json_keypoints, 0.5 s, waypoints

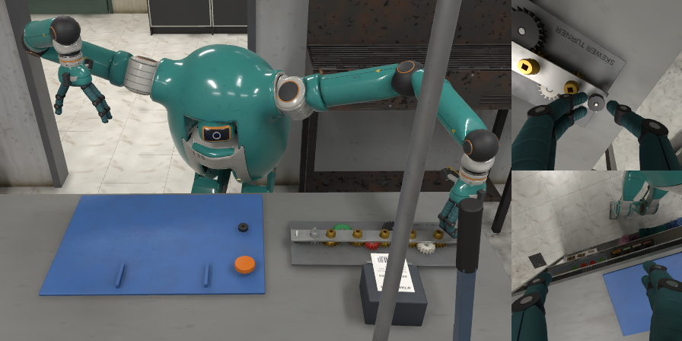R 301 -319 211, 0 0 -100, 0 100 0, 126, tips 0 -75 146, 12 74 147, -12 74 147. L 362 703 63, 0 0 -100, -65 76 0, 27, tips 0 23 146, 12 -21 146, -12 -21 147. Base. Camera 1439 471 902, -80 -21 -56, -25 97 0
{"right": {"points": [300.5, -319.0, 330.8, 300.9, -392.2, 210.8, 300.9, -246.1, 210.7], "thumb": [0.0, -74.9, 145.6], "index": [11.5, 73.7, 146.7], "middle": [-11.5, 73.7, 146.7]}, "left": {"points": [361.9, 702.9, 183.1, 346.3, 721.1, 63.2, 376.7, 685.4, 63.0], "thumb": [0.0, 22.7, 145.7], "index": [11.5, -21.1, 146.2], "middle": [-11.5, -21.4, 147.1]}, "base": [0.0, 0.0, 0.000]}

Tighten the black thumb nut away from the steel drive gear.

{"right": {"index": [11.5, 73.6, 146.8], "middle": [-11.5, 73.6, 146.8]}, "left": {"points": [360.4, 702.3, 173.6, 337.6, 697.5, 53.6, 383.7, 706.7, 53.6], "thumb": [0.0, 22.0, 145.6], "index": [11.5, -21.1, 146.1], "middle": [-11.5, -21.3, 147.1]}, "base": [0.0, 0.1, 0.000]}
